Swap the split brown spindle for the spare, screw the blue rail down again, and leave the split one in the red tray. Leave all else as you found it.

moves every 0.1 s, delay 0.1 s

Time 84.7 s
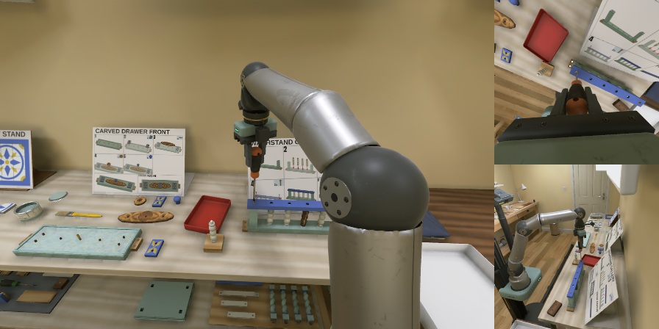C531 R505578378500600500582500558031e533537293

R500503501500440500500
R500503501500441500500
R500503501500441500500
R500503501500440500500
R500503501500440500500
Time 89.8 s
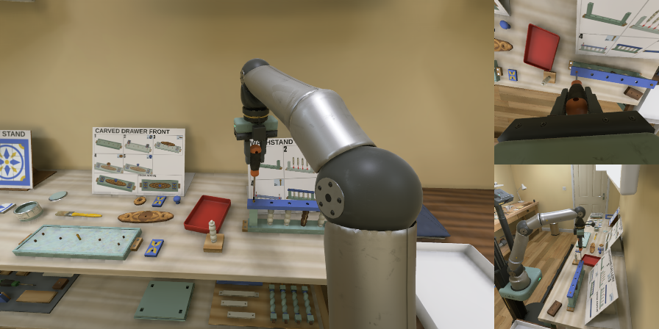C531 R505577378500600500600500510031e531537293

R500500500500559500500
R500500501500559500500
R500500501500558500500
R500500500500558500500
R500499500501558500500
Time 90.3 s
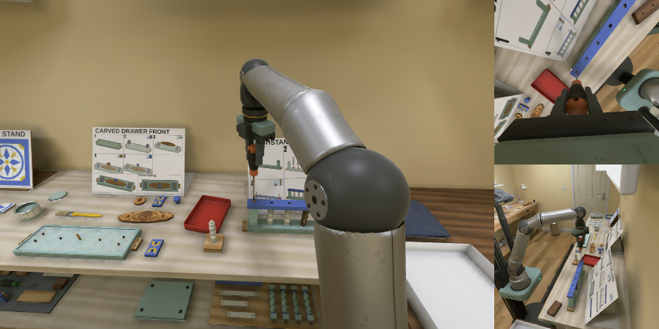C531 R505577378500600500552500415031e528537293

R500500500501558500500
R500503500500559500500
R500506501500551500500
R500506500500510500500
R500504500500468500500
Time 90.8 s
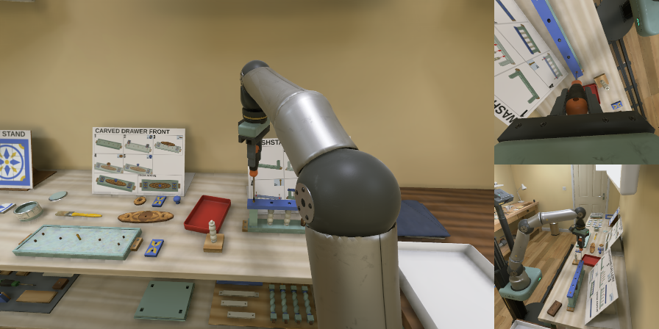C531 R505578378500600500450500413031e525537292

R500503500500449500500
R500503500500445500500
R500503500500444500500
R500503501499444500500
R500503501499445500500
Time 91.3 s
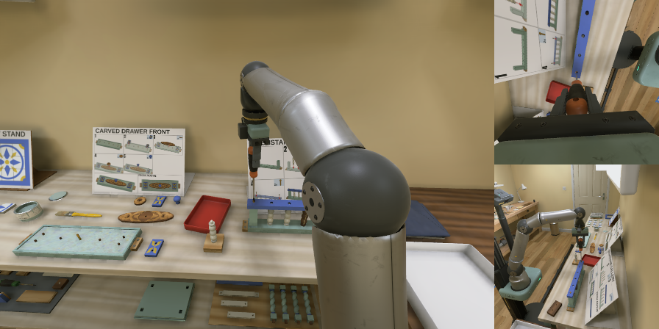C531 R505578378500600501531501405031e527536292

R500503500500444500500
R500503500500444500500e509499501
R500503500500445500500
R501503501500445500500
R500503500500444500500
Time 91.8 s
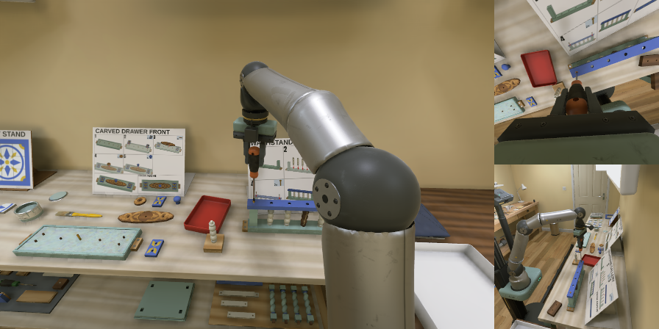C531 R505578378500600500598500479031e531536293

R500503501500444500500
R500503501500444500500
R500503501500444500500
R500503501500445500500
R501503501500445500500
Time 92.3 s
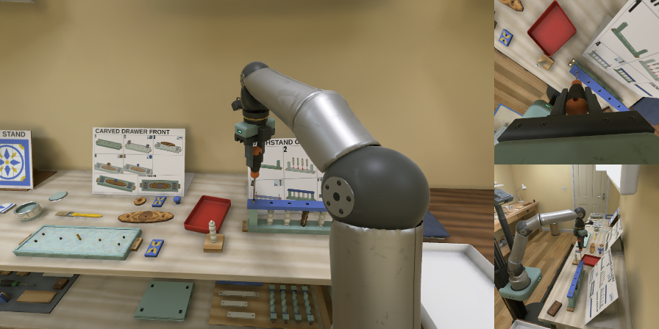C531 R505578378500600500567500574031e533537294

R500503501500444500500
R500503501500444500500
R500503501500445500500
R500503501500445500500
R500503501500444500500
